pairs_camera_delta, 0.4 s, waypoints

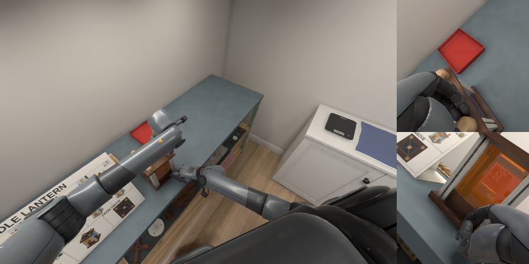R -84 247 836, -32 52 79, -87 -49 -3, 0, tips 35 77 94, 30 110 120, 6 40 65, -13 37 60. L -137 81 718, 23 78 58, 69 29 -67, 30, tips 17 -24 123, 26 -70 125, 6 -70 124, -13 -40 67. Base. Camera 799, 0 -65 -76

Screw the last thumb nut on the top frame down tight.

R: position x=+3 y=+5 z=+6 rotation rx=-0.5 ry=+1.3 rz=-1.1 thumb thumb_x=+0 thumb_y=+0 thumb_z=+0 index index_x=+0 index_y=-12 index_z=+4 middle middle_x=+0 middle_y=+0 middle_z=+0 ring ring_x=+0 ring_y=+0 ring_z=+0 | L: position x=+0 y=+0 z=+1 rotation rx=+0.0 ry=-0.1 rz=+0.4 grip=-5 thumb thumb_x=+0 thumb_y=-5 thumb_z=+0 index index_x=+0 index_y=+4 index_z=+0 middle middle_x=+0 middle_y=+5 middle_z=+0 ring ring_x=+0 ring_y=+0 ring_z=+0 | base forward=+0 left=+0 turn_left=+0.0
